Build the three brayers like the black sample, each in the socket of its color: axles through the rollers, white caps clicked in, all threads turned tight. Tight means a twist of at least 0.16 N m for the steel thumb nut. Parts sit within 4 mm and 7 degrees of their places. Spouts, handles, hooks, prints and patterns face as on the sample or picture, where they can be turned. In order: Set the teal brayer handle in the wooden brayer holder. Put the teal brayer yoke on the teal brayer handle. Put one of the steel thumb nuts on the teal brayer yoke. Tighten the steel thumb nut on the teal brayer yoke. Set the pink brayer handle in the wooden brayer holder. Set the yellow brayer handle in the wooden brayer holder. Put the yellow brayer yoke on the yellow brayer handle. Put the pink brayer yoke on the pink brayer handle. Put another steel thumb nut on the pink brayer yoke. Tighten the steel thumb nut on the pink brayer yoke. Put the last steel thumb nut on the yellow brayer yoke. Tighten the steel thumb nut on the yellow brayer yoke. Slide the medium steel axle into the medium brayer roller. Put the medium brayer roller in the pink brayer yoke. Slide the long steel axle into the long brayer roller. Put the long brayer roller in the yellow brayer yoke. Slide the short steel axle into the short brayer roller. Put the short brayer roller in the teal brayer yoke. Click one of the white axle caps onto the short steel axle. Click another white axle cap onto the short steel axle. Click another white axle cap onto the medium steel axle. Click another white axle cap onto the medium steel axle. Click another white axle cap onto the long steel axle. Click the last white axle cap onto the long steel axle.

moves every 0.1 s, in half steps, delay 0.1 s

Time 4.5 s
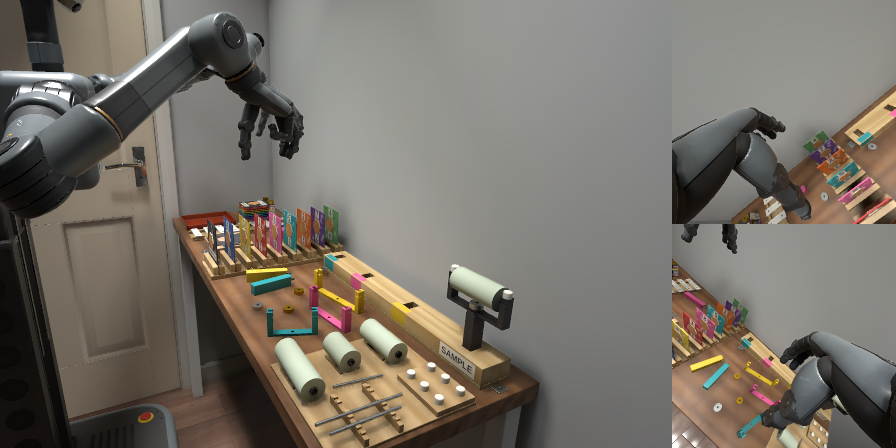C517 R468529468491600504571504570065t517505624i527585625m506587625r487540567e401526395 L460528565501600500408501460096t517513622i529394623m506393625r482393621e370489615

R497574572510450510500t500511500i499488500m500488500 L463588527499506502500
R498578568510450510500t500510500i499488500m500488500 L469590522500506500500
R496582564510450510500t500510500i500495500m500495500 L475592517500506500500
R496586559510450510500t500509500i500496500m500495500 L482592511499506502500
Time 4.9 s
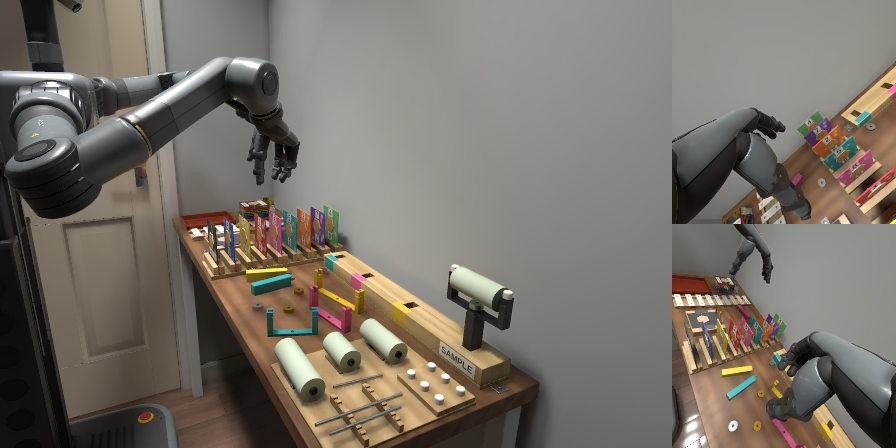C517 R467546483481598505541503591040t517517624i526573625m506573625r487540567e408529399 L453548570501600500406501465096t517513622i529394623m506393625r482393621e362497622

R498590558510450510500t500508499i500494499m500495499r500500499 L487588508500506500500
R498592553509450511500t500500499i500498500m500498500 L491572506500504500500
R499594549509448511500t500503499i500497499m500498499 L495550504
R498594543510448510500t499500500i500502500m500501500 L499528502500502500500
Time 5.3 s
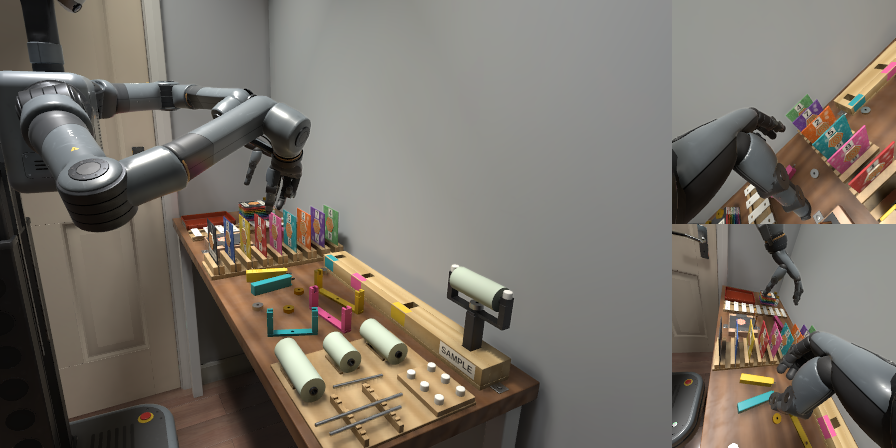C517 R466565494471596502504499600031t517522623i526569624m506570624r487540566e417538411 L451563572501600500405501467096t517513622i529394623m506393625r482393621e361503623

R497596538510450510500i500501500 L500512500
R498598530510450510500t500500501r500500501
R498600526510450510500
R499598522509452509500
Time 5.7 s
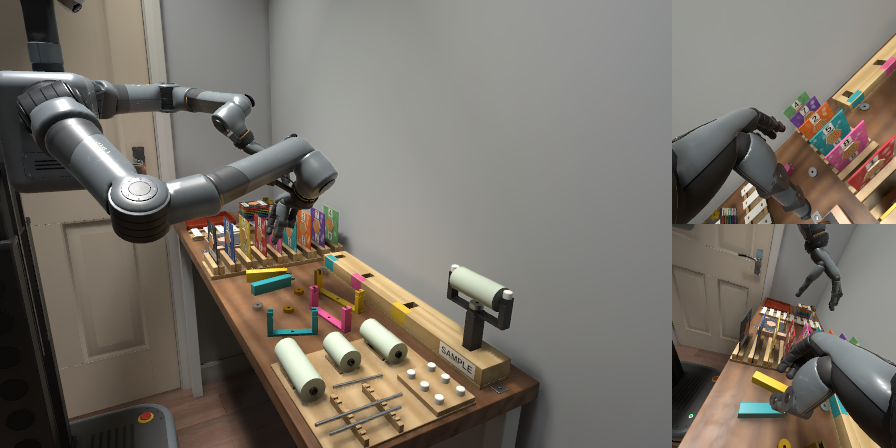C517 R465586501463593497467489594031t517523624i526570624m506571624r487540567e424547427 L451565572501600500405501468096t517513622i529394623m506393625r482393621e361504623

R499594514506454509500
R500578510505462506500
R499554504505474504500
R499530502503484502500
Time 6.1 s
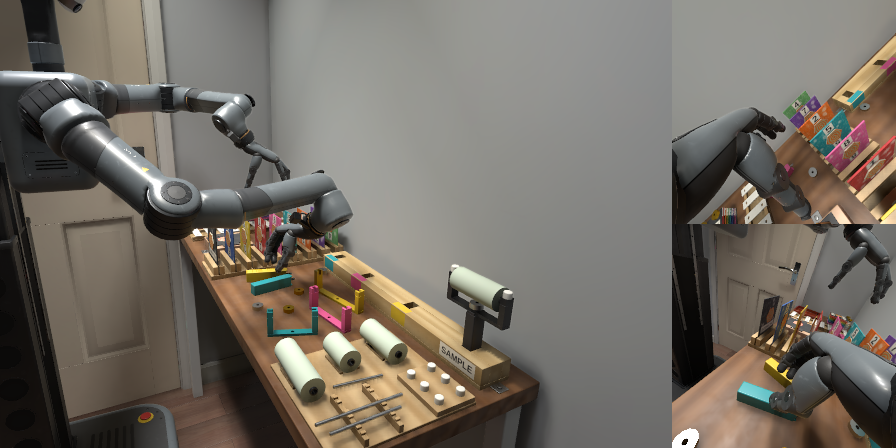C517 R465603503459591491443483581031t517523624i526570624m506571624r487540567e429550442 L451565572501600500405501468096t517513622i529394623m506393625r482393621e361504623

R500512497
hold
hold
hold
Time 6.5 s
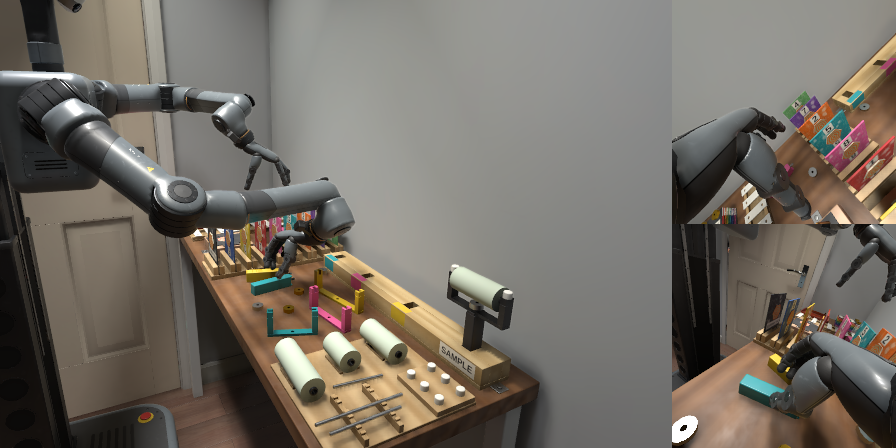C517 R465605503459591490441482579031t517523624i526570624m506571624r487540567e430550444 L451565572501600500405501468096t517513622i529394623m506393625r482393621e361504623

R500504500
R502512501
R500520503498502499500
R502524501
R500528500
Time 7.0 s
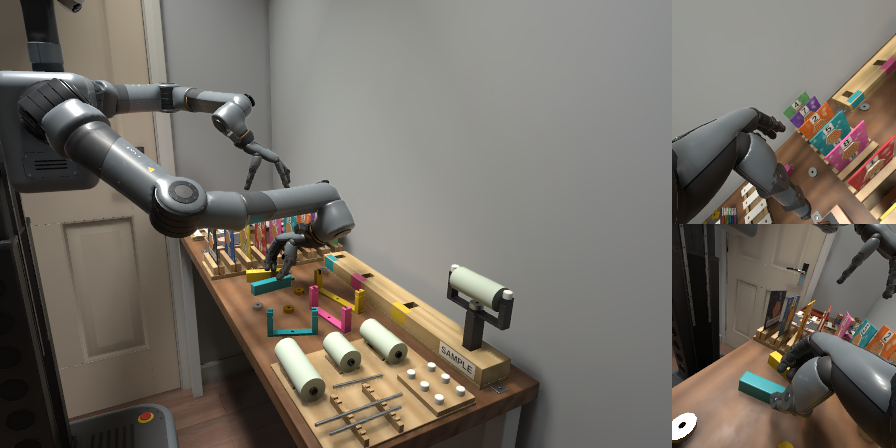C517 R465608503459591490442483579031t517523624i526570624m506571624r487540567e429550446 L451565572501600500405501468096t517513622i529394623m506393625r482393621e361504623

R500526500500500497500
R500518500
R500512500
hold
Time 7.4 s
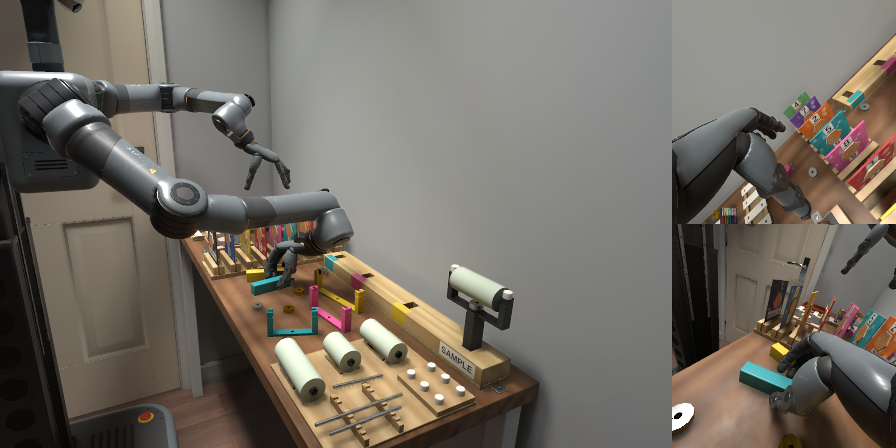C517 R465612503460591489441484579031t517523624i526570624m506571624r487540567e429551447 L451565572501600500405501468096t517513622i529394623m506393625r482393621e361504623

hold
hold
Rt500506499i500496500m500496500
hold
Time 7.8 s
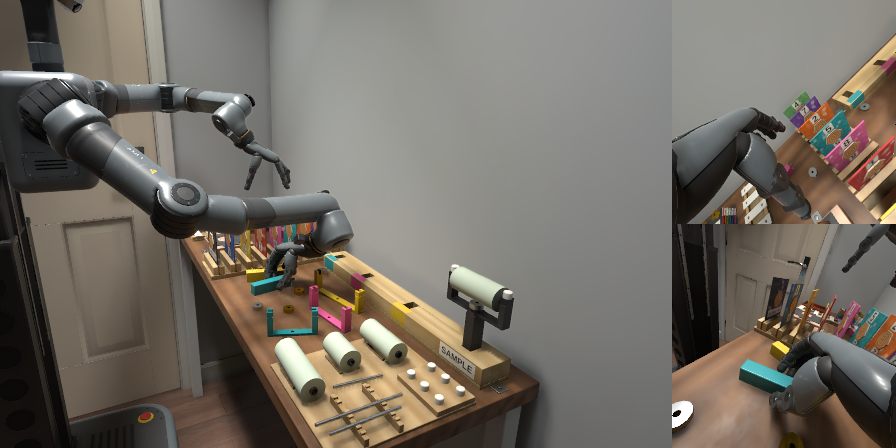C517 R465613503460591489441484579030t517524624i526570624m506570624r487540567e429551447 L451565572501600500405501468096t517513622i529394623m506393625r482393621e361504623

Ri500496500m500496500
Rt500503500i500496500m500496500
Rt500502500i500496500m500496500
Rt500500501i500501500m500496500
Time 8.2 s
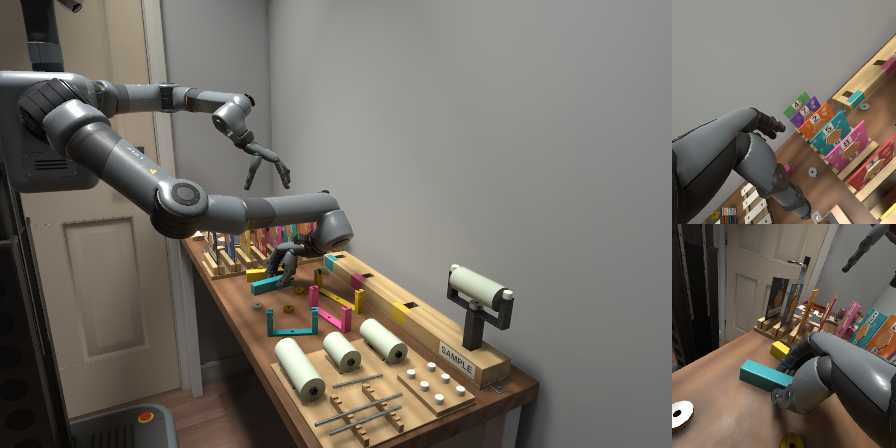C517 R465613503460591489441484579020t517528623i525565625m506565624r487540567e429551447 L451565572501600500405501468096t517513622i529394623m506393625r482393621e361504623

Rt500499500i500499500m500501500
Rt501510498i500495499m500497499r500500498
Rt502521493i499489497m500492496r500500497
Rt503528489i499486495m500487494
Rt503526490i499486495r500500497
Ri499485495m500487495r500500497
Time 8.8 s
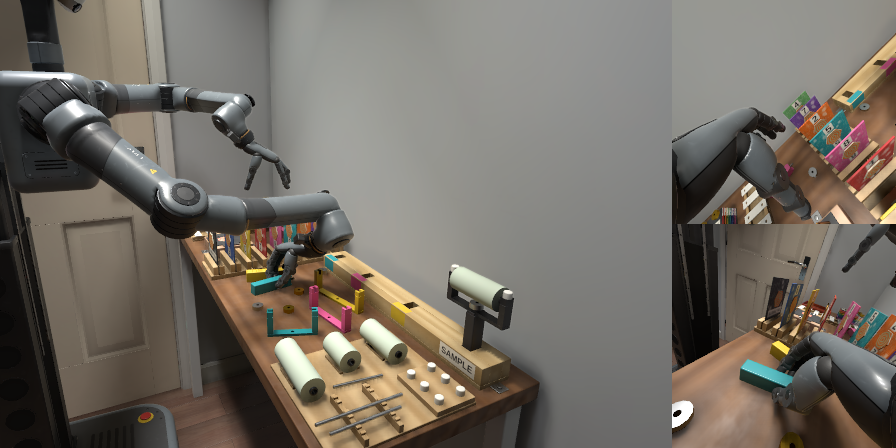C517 R465613503460591489441484579016t516531623i525564624m506564624r487540564e429551447 L451565572501600500405501468096t517513622i529394623m506393625r482393621e361504623

hold
Rt504526490r500500497
Rr500500497
R500496500
